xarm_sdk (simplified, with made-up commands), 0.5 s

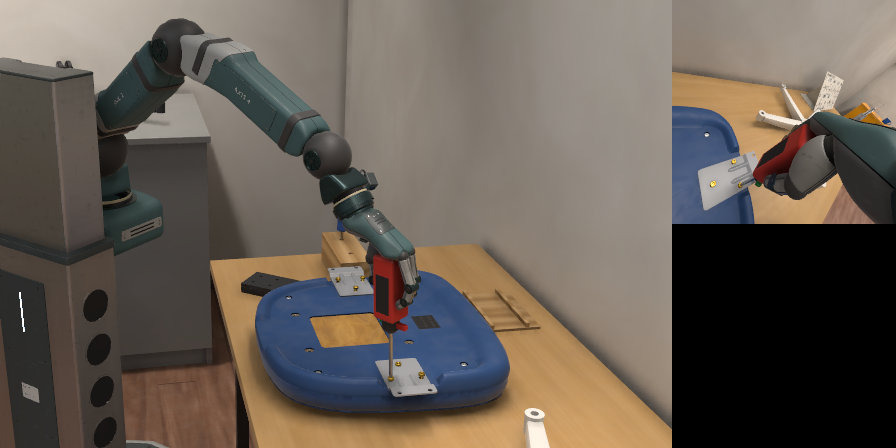R -20 -703 220, 7 -4 -100, -24 -97 2, 36, tips 15 21 124, 21 71 125, 5 72 125. Base. Camera -1139 -1267 787, 81 48 -34, 52 -85 3
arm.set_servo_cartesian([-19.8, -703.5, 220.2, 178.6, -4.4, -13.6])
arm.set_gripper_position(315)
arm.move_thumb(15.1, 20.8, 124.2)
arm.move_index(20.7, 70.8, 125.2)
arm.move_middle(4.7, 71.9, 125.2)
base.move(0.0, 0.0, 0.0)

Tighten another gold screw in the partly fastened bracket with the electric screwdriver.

arm.set_servo_cartesian([-22.7, -702.9, 214.7, 179.0, -5.2, -14.7])
arm.set_gripper_position(180)
arm.move_thumb(17.4, 57.9, 111.2)
arm.move_index(20.2, 45.1, 116.1)
arm.move_middle(4.1, 57.4, 119.9)
